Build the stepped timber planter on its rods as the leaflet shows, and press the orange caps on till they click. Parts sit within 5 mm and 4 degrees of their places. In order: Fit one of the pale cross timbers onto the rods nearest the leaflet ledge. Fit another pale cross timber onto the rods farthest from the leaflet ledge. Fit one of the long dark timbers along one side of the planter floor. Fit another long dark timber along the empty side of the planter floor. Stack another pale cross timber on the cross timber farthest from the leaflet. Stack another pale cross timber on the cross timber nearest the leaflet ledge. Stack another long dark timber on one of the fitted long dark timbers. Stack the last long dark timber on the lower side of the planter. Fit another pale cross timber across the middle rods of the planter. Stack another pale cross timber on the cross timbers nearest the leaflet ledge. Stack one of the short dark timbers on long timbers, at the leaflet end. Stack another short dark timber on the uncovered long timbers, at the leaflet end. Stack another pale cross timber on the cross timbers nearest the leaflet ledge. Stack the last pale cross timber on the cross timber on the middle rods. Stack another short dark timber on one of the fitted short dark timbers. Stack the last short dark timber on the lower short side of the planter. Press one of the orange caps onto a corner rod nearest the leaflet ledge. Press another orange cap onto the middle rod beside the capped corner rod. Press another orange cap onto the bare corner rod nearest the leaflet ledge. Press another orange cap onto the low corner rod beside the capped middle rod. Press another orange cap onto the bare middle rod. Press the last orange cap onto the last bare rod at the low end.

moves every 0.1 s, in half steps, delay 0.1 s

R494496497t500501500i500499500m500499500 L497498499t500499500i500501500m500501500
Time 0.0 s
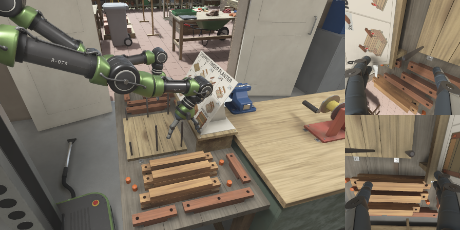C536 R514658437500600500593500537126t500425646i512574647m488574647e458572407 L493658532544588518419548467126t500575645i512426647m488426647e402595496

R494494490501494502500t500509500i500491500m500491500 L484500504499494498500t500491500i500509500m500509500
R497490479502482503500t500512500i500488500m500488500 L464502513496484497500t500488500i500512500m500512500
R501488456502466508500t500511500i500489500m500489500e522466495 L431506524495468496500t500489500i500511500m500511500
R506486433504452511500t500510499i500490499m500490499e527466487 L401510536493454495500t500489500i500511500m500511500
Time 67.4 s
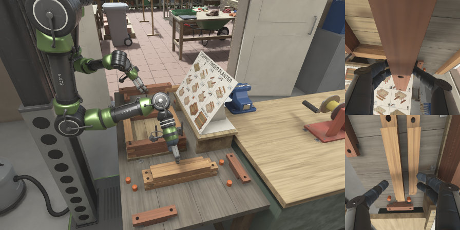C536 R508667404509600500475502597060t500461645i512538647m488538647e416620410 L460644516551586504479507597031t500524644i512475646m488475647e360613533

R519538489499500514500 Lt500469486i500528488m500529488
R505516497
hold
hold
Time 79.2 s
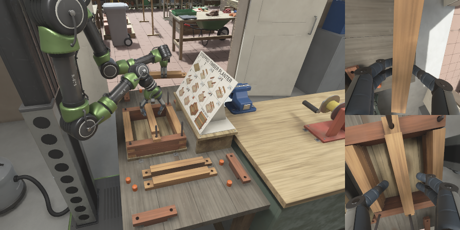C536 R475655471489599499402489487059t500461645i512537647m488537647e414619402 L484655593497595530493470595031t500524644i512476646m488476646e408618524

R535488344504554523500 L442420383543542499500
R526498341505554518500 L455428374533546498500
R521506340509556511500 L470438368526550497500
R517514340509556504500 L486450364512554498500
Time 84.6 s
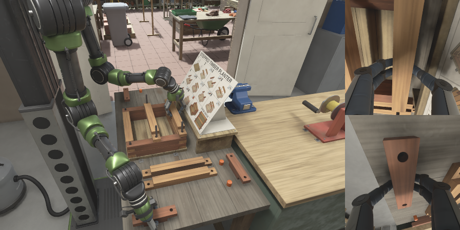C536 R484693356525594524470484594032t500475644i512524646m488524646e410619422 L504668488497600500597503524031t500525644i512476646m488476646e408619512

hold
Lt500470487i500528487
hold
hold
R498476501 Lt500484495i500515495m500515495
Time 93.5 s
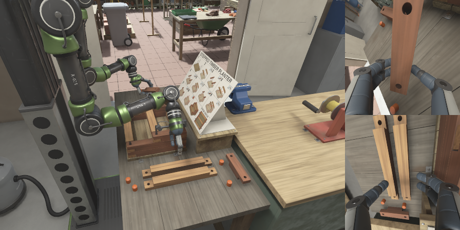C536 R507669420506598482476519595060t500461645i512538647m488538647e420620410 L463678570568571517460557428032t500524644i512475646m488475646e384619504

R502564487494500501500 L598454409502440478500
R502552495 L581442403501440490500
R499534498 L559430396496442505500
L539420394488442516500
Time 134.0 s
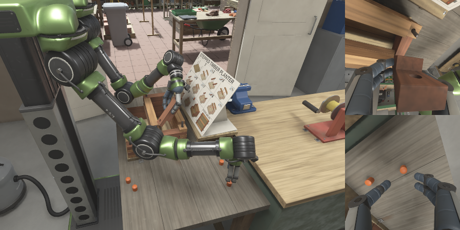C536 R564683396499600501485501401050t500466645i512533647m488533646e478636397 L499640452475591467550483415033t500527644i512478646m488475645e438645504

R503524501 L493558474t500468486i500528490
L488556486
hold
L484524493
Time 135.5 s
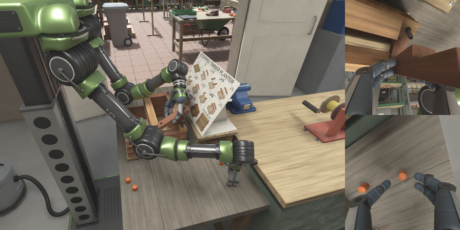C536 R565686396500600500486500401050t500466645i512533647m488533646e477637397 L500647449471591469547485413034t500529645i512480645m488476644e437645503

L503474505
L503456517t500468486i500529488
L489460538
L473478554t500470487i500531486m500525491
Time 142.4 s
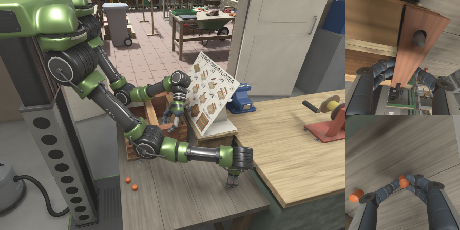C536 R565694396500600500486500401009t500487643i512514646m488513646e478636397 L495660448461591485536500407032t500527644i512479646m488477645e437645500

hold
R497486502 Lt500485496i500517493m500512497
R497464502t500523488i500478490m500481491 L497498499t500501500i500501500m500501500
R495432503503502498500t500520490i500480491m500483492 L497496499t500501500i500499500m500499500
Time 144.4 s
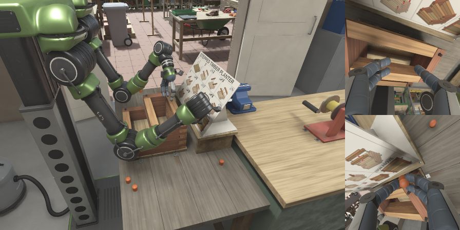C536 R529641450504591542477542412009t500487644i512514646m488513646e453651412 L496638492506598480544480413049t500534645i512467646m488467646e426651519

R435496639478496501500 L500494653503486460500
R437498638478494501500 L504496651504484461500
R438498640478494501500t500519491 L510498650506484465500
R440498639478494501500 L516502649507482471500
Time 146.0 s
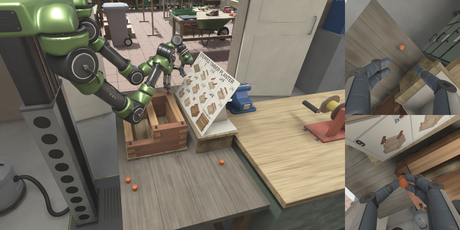C536 R495645526500600499486499401010t500486644i512513646m488513646e451641453 L529655580509600501582493444049t500534645i512467646m488467646e442637548

R498498497 L521574509499494510500
L513570502498496505500
L505568497
L503564496
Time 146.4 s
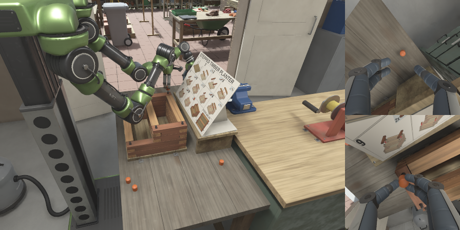C536 R495645526500600499486499401010t500486645i512513646m488513645e451641453 L534670583500600499586500449049t500534645i512467646m488467646e446634549

L498564497
L498560497502500499500
L498556497
L498542497
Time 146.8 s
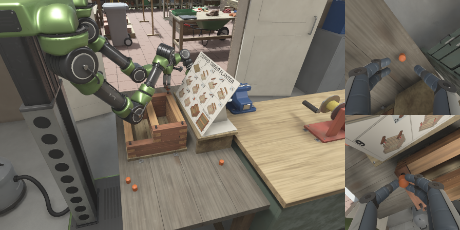C536 R495645526500600499486499401010t500486645i512513646m488513645e451641453 L534682583500600499586500449049t500534645i512467646m488467646e445635548

L498524497
hold
hold
hold
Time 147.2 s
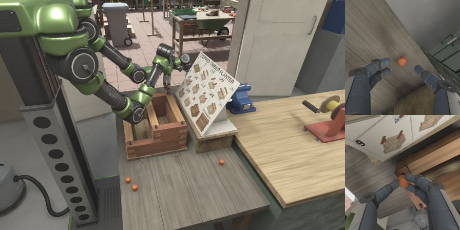C536 R495645526500600499486499401010t500486645i512513646m488513645e451641453 L534686583500600500586500449049t500534645i512467646m488467646e444636548

hold
hold
R498498497 L498496497
R499498494 L500496496
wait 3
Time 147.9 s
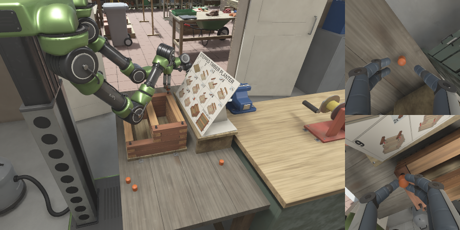C536 R495645526500600499486499401010t500486645i512513646m488513645e451641453 L534686583500600500586500449049t500534645i512467646m488467646e444636548

hold
R497508499499500503500 L496516497t500495500i500505500m500504500
R496516497 L496532497
R496524497499500503500 L496540497t500495500i500505500m500504500
R498524497 L497534499t500495500i500505500m500504500
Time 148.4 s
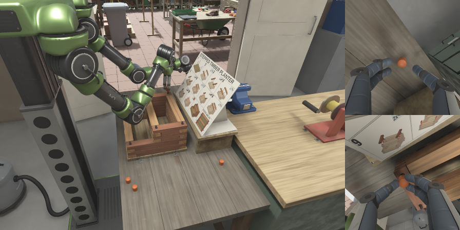C536 R494648526499600498485498401010t500486645i512513646m488513645e451642452 L534691583500600499586500449041t500529645i512471646m488470646e444636548

R499528498 L497522499t500495500i500505500m500504500
R499532498 Lt500495500i500505500m500504500
R498534497 Lt500495500i500505500m500504500
R498534497t500521490i500478490m500483492 Lt500495500i500505500m500504500
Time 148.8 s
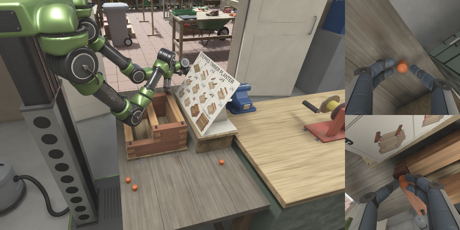C536 R495651526499600499486498401010t500486644i512513645m488513645e450643451 L534694583500600500586500449031t500524645i512476646m488474646e444636548

R498534497t500527485i500479491m500481491 Lt500495500i500505500m500504500
Rt500529483i500477490m500479490 L502500499t500495500i500505500m500504500
R498520497t500530482i500475489m500477490 Lt500495500i500505500m500504500
R498510497 Lt500495500i500505500m500504500
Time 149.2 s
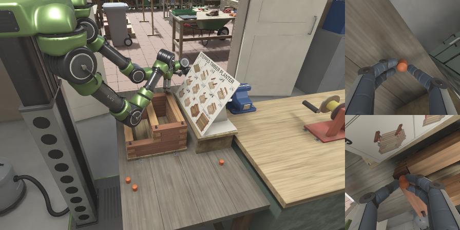C536 R495652526499600499486499401009t500487643i512514645m488513645e450643451 L534694582500600500586500449020t500518645i512482646m488479646e444636548

R498504497t500529483 Lt500495500i500505500m500504500
R498500497 Lt500501500i500499500m500504501
R497498495 Lm500504501
Li500500499m500504500
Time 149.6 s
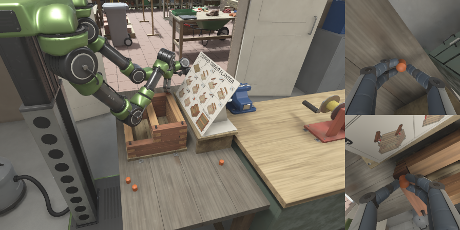C536 R495651526498600498486498401009t500487643i512514645m488513645e450643451 L534694583500600500586500449016t500517646i512483647m488484647e444636548

Lm500506500
R498500497 Lm500506500
Lt500494498i500504499m500504498
Lt500486494i500509497m500508496
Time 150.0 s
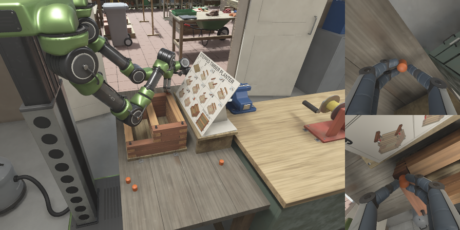C536 R495651526498600498486498401009t500487643i512514645m488513645e450643451 L534694583500600500586500449015t500518646i512483646m488488647e444636548

R498498497 Lt500483493i500512496m500510495
R498494497 Lt500482492i500514495m500513494
Lt500481491i500517493m500516493
Lt500480490i500518492m500517492
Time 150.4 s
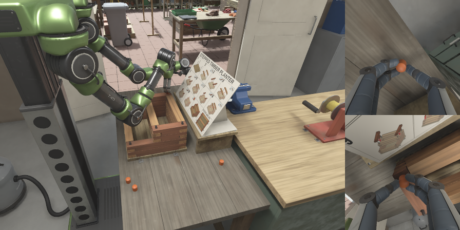C536 R495651526498600498486498401009t500487644i512514646m488513646e450643451 L534694583500600500586500449010t500514644i512484646m488488646e444636548

Li500519492m500518492
Lt500480490
hold
Rt500523488i500481492m500482492
R498494497t500508497i500493498m500494498
R498492497t500499500i500501500m500501500
Rt500498500i500502500m500502500
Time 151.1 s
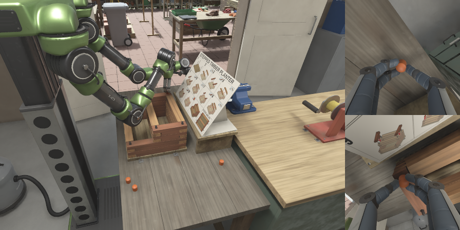C536 R495651526498600498486498401011t500486644i512514646m488513646e450643451 L534694583500600500586500449009t500513644i512485646m488488646e444636548

Rt500498500i500503500m500503500
Rt500497499i500504499m500504499
Rt500490500i500510500m500511500
Rt500491501m500509501
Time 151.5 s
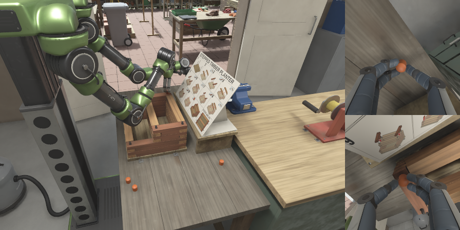C536 R494650526498600498486498401022t500480644i512520646m488519646e450643451 L534694583500600500586500449009t500513644i512485646m488488646e444636548

Rt500493501i500506501
R498492497e503492501 L499492498e503490501
R498482497e503480501 L499480498e503480501
R497466499m500501500e501466502 L498464497e503464501
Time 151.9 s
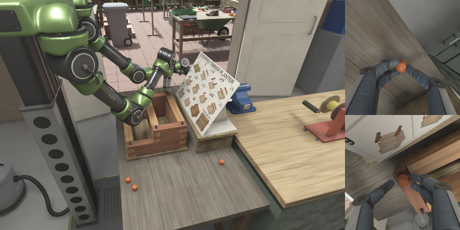C536 R495649526498600498486498401035t500474645i512526647m488525647e450641451 L534693583500600500586500449009t500513644i512485646m488488646e444635548

R497452499e504454503 L498450497e503454501
R496438497e506446506 L498438497e503448501
R498438497e506446506 L499438498e504446503
R498442497e505446504 L499442498e504448503
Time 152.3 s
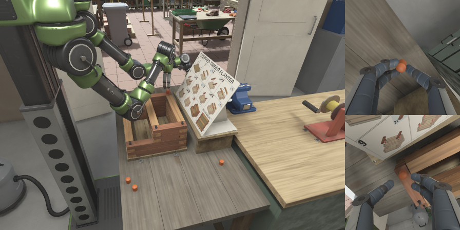C536 R494640526498600498486498401035t500474645i512526647m488526647e451633452 L534683583500600500586500449009t500513644i512485646m488488646e444627548

R499452498e503450501 L499450498e503448501
R499452498e503450501 L498450497t500481491i500520491e503448501
R498452497e503450501 L496450497e503448501
R498448497e503448501 L496448497e503448501
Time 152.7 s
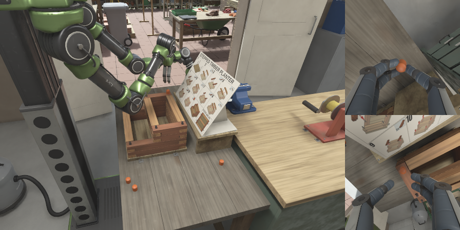C536 R494632526498600498486498401035t500474645i512526647m488526647e451626452 L534675583500600500586500449009t500513644i512485646m488488646e444620548

R498450497e503448501 L497448499e504446503
R498448497e503448501 L499448498e505446502
R499450498e503448501 L499450498e505446502
R499450498e503448501 L498450497e504446500
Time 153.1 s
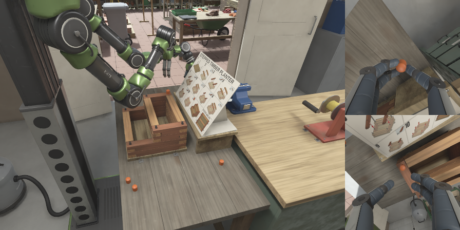C536 R494622526498600498486498401035t500474645i512526647m488526647e451615452 L534665583500600500586500449009t500513644i512485646m488488646e444609548

R499450498e503448501 L498448497e503446501
R498452497e502450499 L498452497e503446501
R498462497e498454497 L498462497e505448502
R498478497e498470497 L498476497e505464502
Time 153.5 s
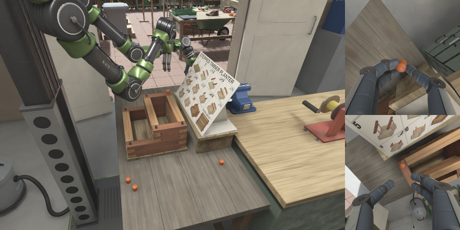C536 R494614526498600498486498401035t500474645i512526647m488526647e450606452 L534657583500600500586500449009t500513644i512485646m488488646e444600548

hold
R498498497
hold
hold
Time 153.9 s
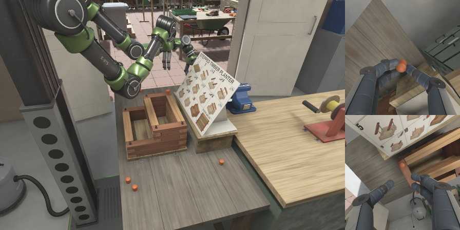C536 R495613526498600498486498401035t500474645i512526647m488526647e450605451 L534656583500600500586500449009t500513644i512485646m488488646e444598548

hold
R503504476504500500500 L495474496
R511510450509500500500 L492452493
R521522415514502501500 L479424482
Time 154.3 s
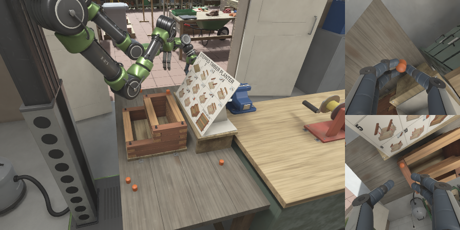C536 R495614524498600499486499401035t500474645i512526647m488526647e450605450 L534654583500600500586500449009t500513644i512485646m488488646e444599547

R531528387522504502500 L458414466499502498500
R537534368524504503500 L432430444497504495500t500480491i500521490m500519491
R537536361526504502500 L410458429496506493500t500477488i500524488m500521489
R536538359525504500500 L393490418494506494500t500474486i500526487m500524487
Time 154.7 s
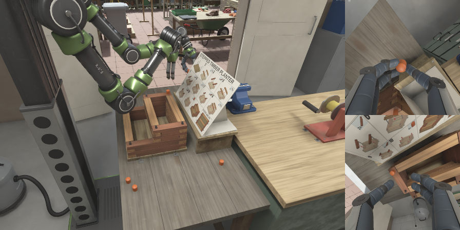C536 R502620502497599515483514402035t500474645i512526647m488526647e444614430 L524641574503600499585497447009t500513644i512485646m488489646e434606542

R535538362525504500500 L388510413494506494500t500472485i500527486m500524487
R538538362525504500500 L388520409
R538540362526504502500 L390520405496504497500
R540542361526504502500 L391514403
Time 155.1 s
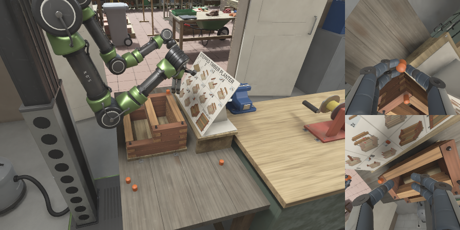C536 R508626481497596528481528406035t500474645i512526647m488526647e437618419 L507643561506600497583493445009t500513644i512485645m488489646e420614533

R540542361523504501500 L393510402497500502500
R542542365522504499500 L395504401498498505500
R545544367518506499500 L396500400499498507500
R552548371515508498500 L399496396502498508500
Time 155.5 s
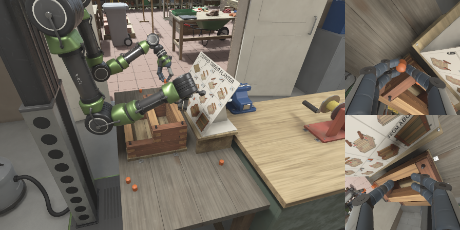C536 R516633457498590543479542412035t500474645i512526647m488526647e432619412 L488644543505600496583493445009t500513644i512485645m488489646e400619521

R557550375511510499500 L402492397502496508500
R566556384504510500500 L405490399503494510500
R575560397496514500500 L412490407503494510500t500478489i500523489m500520490
R586566416482516501500 L433500428502496508500t500480491i500521490m500518491
